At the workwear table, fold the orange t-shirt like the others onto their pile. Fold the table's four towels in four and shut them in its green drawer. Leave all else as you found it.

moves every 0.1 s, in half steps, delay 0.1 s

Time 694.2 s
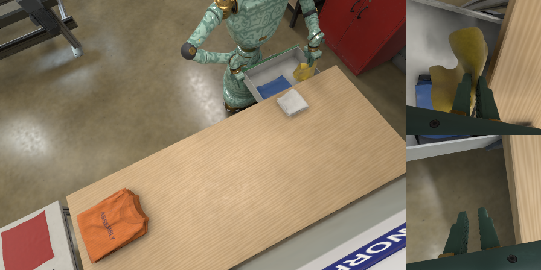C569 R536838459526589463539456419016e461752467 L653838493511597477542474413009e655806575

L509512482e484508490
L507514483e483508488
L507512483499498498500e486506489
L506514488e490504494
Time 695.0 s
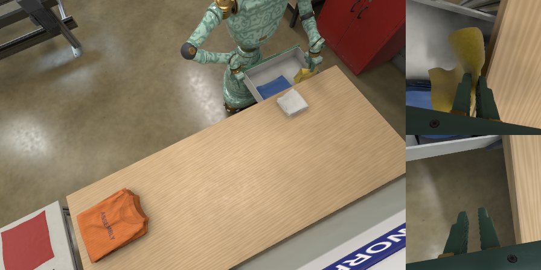C569 R536838459526590463539456419016e461752467 L655845488512596476542473413009e651808572

L493512512501500502500
L493510517
L493508517
L493508517503498501500
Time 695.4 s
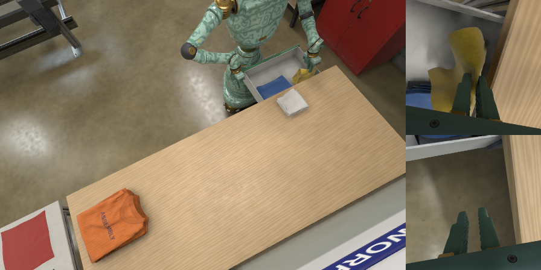C569 R536838459526589463539456419016e461752467 L654848491512596476542473413009e650809575

L493508517
L491506518501500502500
L491506518501500502500
L493506517
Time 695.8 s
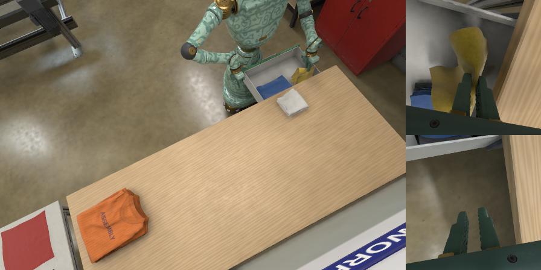C569 R536838459526589463539456419016e461752467 L652849494511597477542475413009e650809578

L491506518503500501500e484506512
L489506519e476510514
L490506520e477510516
L491508522503498501500
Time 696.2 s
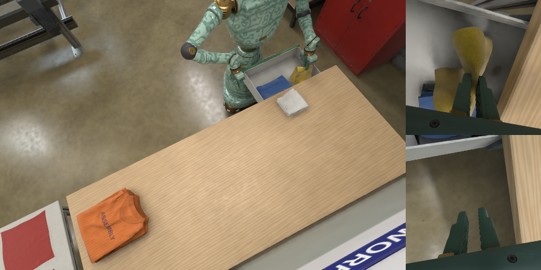C569 R536838459526590464539456419016e461752467 L650851498510597478542476412009e646811581

L490508520
L490508520
L490508520
L494504512
